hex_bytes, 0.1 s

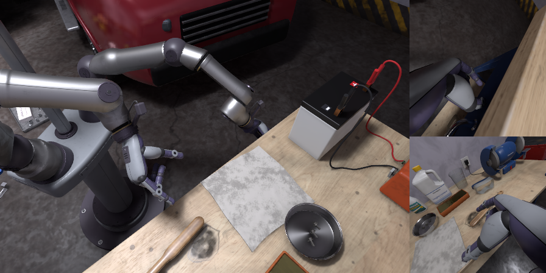R -91 601 317, 76 65 -2, -19 19 -96, 69, tips 16 -11 136, 28 113 137, 6 36 99, -11 31 88. L 269 867 614, 69 47 -55, -15 -65 -74, 12, tips 16 -27 137, 25 -74 138, 5 -36 99, -11 -31 88. Camera 1654, -1 80 60, 100 2 0

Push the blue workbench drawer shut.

8007FF80180080080053F80080080080080080080080080080080080080781982A7F97FA808D75800800800800800800800800800800800800
